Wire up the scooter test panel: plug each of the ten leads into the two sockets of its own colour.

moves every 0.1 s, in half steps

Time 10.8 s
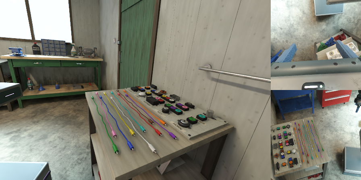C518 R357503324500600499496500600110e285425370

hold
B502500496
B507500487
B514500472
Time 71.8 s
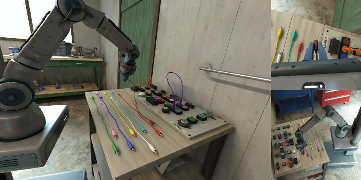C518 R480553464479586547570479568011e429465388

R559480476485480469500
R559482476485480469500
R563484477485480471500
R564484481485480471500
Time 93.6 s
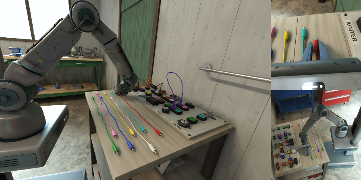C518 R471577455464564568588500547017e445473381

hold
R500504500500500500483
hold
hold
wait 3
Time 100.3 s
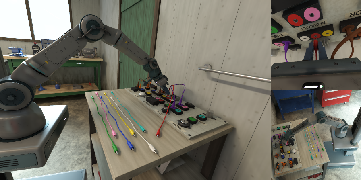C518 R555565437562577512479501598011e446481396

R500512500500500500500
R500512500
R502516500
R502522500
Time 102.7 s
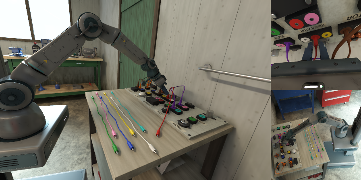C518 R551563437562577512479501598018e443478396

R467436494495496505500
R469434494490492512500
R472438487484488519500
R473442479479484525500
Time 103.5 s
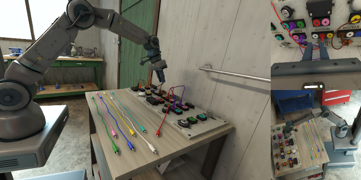C518 R540543425539592501460516590018e440471385

R487514430476482528500
R487514430477482526500
R486514432477482526500
R488514433475482526500
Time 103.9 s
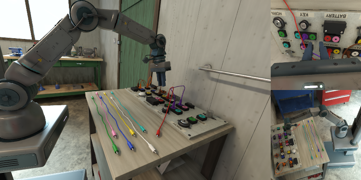C518 R536545411520597489445521581018e445474382

R488514431475482526500
R488514433475482526500
R487514430477484526500
R488514431476484528500
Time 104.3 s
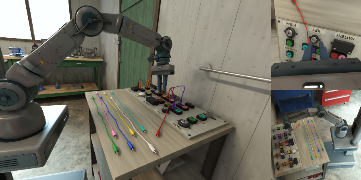C518 R534548397504596474432522570018e450478380

R487514430474482528500
R488514433475482526500
R486516432475482526500
R488518433477482526500
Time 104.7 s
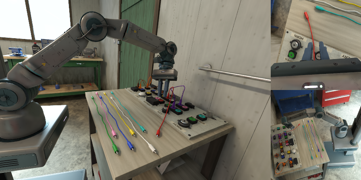C518 R531551383490590457420518557018e454482380

R488522435477482526500
R487526437475482526500
R487532439475482526500
R489536441477482526500
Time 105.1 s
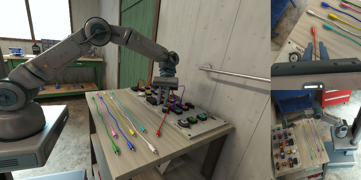C518 R528556370480578441410510543018e458486380

R491538441477484524500
R490540445480486523500
R492536458485490514500
R493526470493494507500
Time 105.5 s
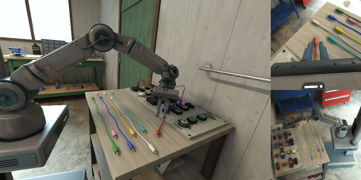C518 R526564359476566429406501533018e461491380

R497512483
R499504494
hold
hold
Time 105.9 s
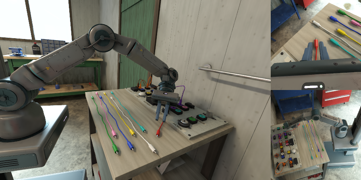C518 R526566357476565428405501532018e462491380

R498514491
R495528483
R492538476
R492540478500502500500
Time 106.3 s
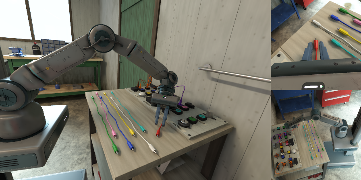C518 R525571354476565428405501532018e462492379

R495538483
R498530489
R499516496
hold
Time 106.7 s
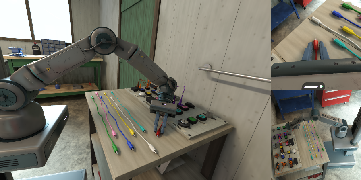C518 R524577351475565428406501533017e464494378

R500502500500500500482
hold
R500502500
hold
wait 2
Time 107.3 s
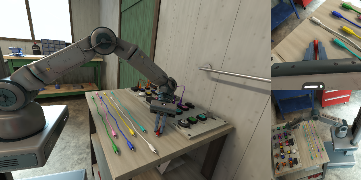C518 R524577351475565428406501533011e464494378

R501484504
R502466509502500498500
R505444515509502494500
R506434523518502489500
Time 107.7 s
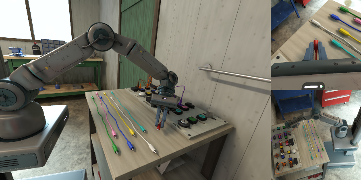C518 R525569353477568431406502534011e462490378

R508430534527504485500
R506436544532506482500
R507446552536508480500
R505454560536508480500
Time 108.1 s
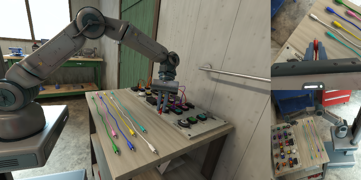C518 R526556363484585450408506539011e454480373

R504464568536508480500
R503474574534506480500
R502480576534506480500
R502480578536506482500
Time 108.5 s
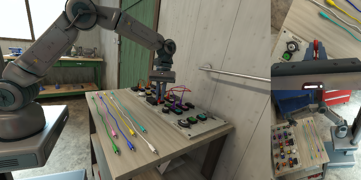C518 R527551378496596473411509545011e448473371

R502482576536508482500
R505484574536508480500
R506486574534508480500
R508484575534506480500
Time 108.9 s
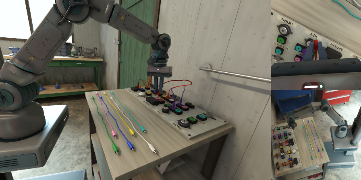C518 R528548394509600497415509552011e442468368

R512486576536506480500
R517488574536506480500
R523490573536508480500
R527494572534508480500
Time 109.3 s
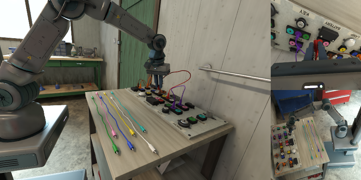C518 R532546409524595521419507558011e439466367

R532498569534506480500
R535506565536506480500
R532528555536506480500
R525550539532506482500
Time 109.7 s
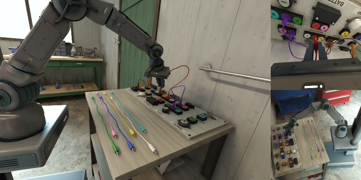C518 R539549422538583542422504563011e442467364

R518566524523506486500
R512570514514504490500
R507560507507500495500
R503542505
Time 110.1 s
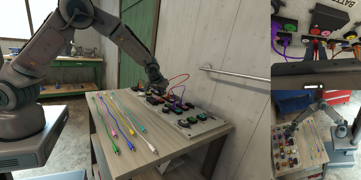C518 R541562425543576548424502565011e448472359

R502522502
hold
hold
hold
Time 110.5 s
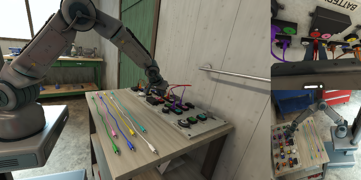C518 R541564425543576548424502564011e450474359

hold
hold
hold
hold
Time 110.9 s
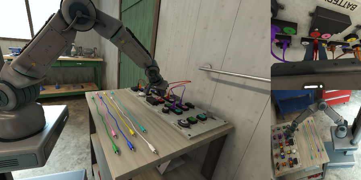C518 R541564425543576548423502564011e450474359

hold
hold
R498506498502502500500
R498512498
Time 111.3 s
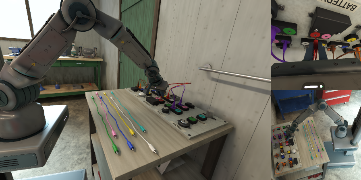C518 R541565425543576549424502565011e450474359

R498514498
R500512498
R500514500
R502516500
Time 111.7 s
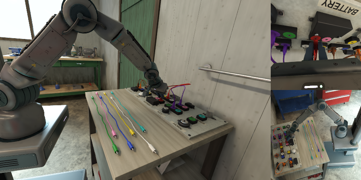C518 R541567425544576549424502565011e451475358

R502522500
R502526500
R502532500
R502536500
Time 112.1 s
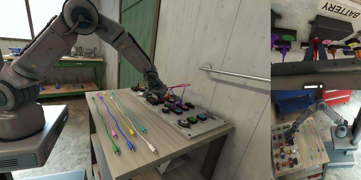C518 R541569425544575550424502565011e453476357

hold
R502528500
R502516500
R502504500
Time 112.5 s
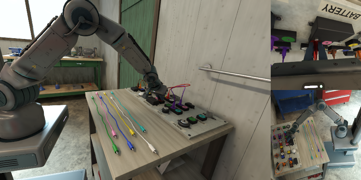C518 R541570425544575549424502565011e453477357

R500496500
R500490500
R500488500
hold
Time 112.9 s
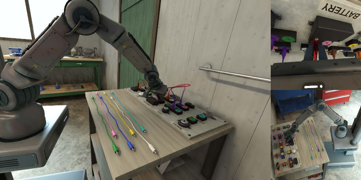C518 R541570425543577548424501565011e452476358

hold
R500488498502500498510
R500488498503500496507
hold
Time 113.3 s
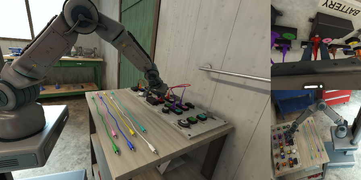C518 R541568425544576549424502565018e452476358

hold
R497498495
R488484488
R483472481
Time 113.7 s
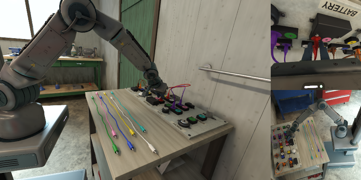C518 R540566423544575549424502565018e451475357

R480466478
R478462476500502502500
R476462477499504504500
R475462481502508511500
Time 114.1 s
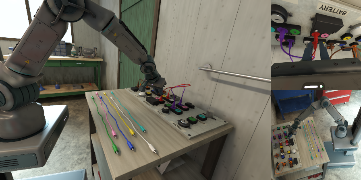C518 R535558419544576548425501567018e444469354

R470464484502516521500
R463468491503522527500
R455474502504524531500
R454486508504524531500
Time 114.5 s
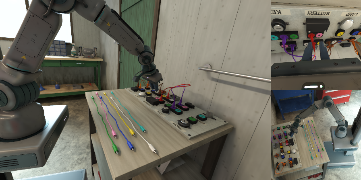C518 R527552417535582545438485577018e436463358

R454496516502526531500
R453502522502526531500
R455504524504526533500
R455506522504526533500
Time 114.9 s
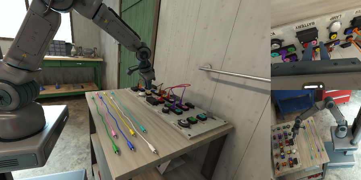C518 R518552422524588541459471586018e432461364

R457506524504526531500
R454506526504524531500
R454506526504524531500
R457506524504526531500
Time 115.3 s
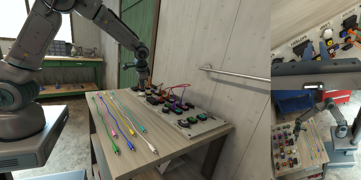C518 R509553427512591541483461591018e431461368

R457506524504526531500
R455506524504524531500
R454506526504524531500
R454506526502526531500
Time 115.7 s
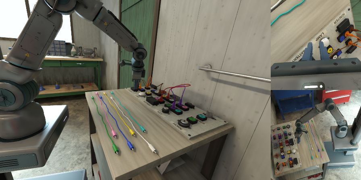C518 R500555433499590543509457590018e431461370

R457506524502526531500
R457506524504526531500
R457506524506526532500
R457506524504524533500
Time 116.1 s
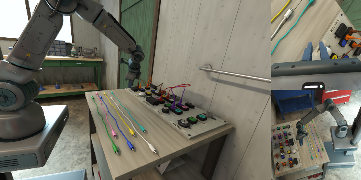C518 R491556438488587547535460584018e431461372

R455506524504524533500
R457506524504526531500
R455506524504526531500
R457508524504526531500
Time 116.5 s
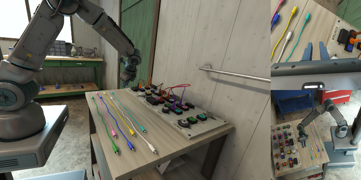C518 R483557442479583552556467576018e431462373

R459512525504526531500
R459514523504526531500
R457514523504524531500
R457516523504524531500
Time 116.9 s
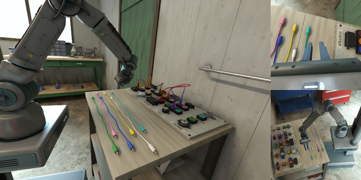C518 R474560448471575559575479563018e432462373

R459518523504526531500
R461520523503526529500
R461520521503524527500
R464520520504518523500
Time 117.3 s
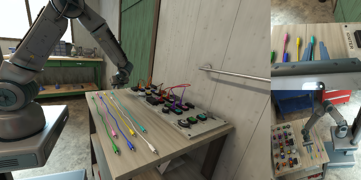C518 R464564453467566568589497546018e434464374

R470520517501510514500
R479514512501504506500
R487506506
hold
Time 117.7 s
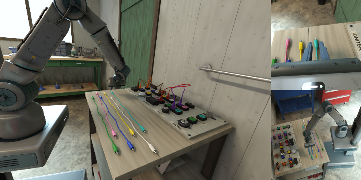C518 R461567455466564569590501543018e435465375

hold
hold
R496512509
R490526519500498498500
R488538522
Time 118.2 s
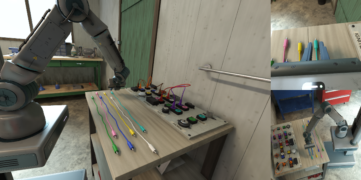C518 R460570458466564569590500544018e437466376

R488540520
R491536515
R494530509
R497516504
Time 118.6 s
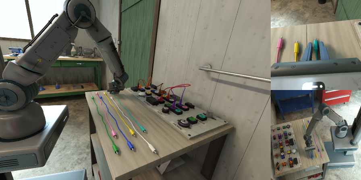C518 R458577460466564569590500544018e442470379

hold
hold
R500502500500500500482
hold
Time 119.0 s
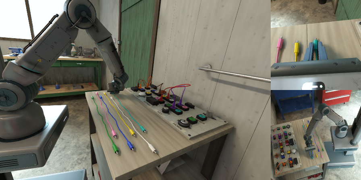C518 R458577460466564569590500545012e442470379

hold
hold
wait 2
R504486499
R505466495498500498500
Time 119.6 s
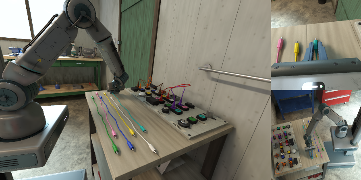C518 R458576460466564569590500544011e441470378

R509438483496494491500
R515422472493488482500
R532420459488482475500
R546430450487480471500
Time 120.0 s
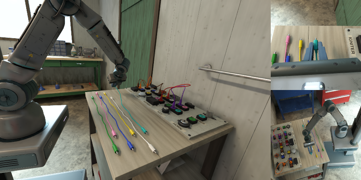C518 R463560453469573562584491553011e430462375

R560448442485478471500
R569466438485478471500
R575480435485478469500
R578486433485480469500
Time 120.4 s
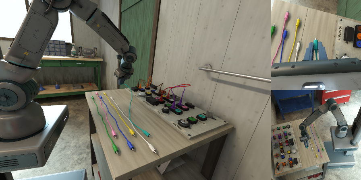C518 R477554440478584549572480567011e425459372

R576486433484480468500
R577488435484478468500
R577488435485478469500
R578488433485478469500
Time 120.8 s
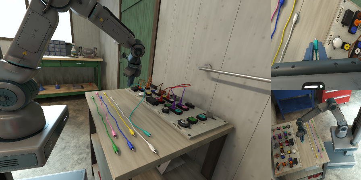C518 R493551426491592537555474579011e426459371

R578488433485480469500
R579488435485480469500
R579488435485480469500
R578486433484478468500
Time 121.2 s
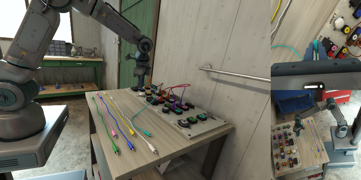C518 R509548412507596526537473589011e428459369

R578486433484478466500
R577488435486480467500
R578488433485480469500
R578486433485480469500
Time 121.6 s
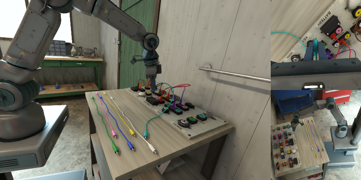C518 R525545398525595518517478596011e429460367

R581486436485478469500
R582486440485478469500
R586488445484480466500
R588488451486480467500
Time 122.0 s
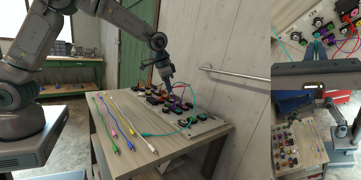C518 R542543386543589513497487599011e434462364

R593488458485480469500
R596488465485480469500
R594488477487482471500
R586490484490484476500
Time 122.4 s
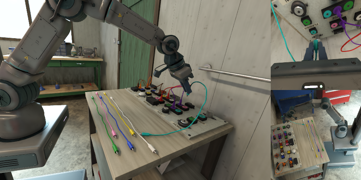C518 R561540379558580512482499598011e442467361

R569494492493490484500
R547496497
R522496500
hold
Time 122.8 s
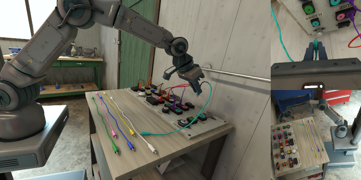C518 R570540378562578512479502598011e449473360

hold
hold
hold
R510514502
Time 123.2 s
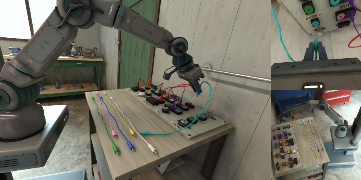C518 R570540378562578512479502598011e448473360

R520530504
R529546507
R531548508
R531552508
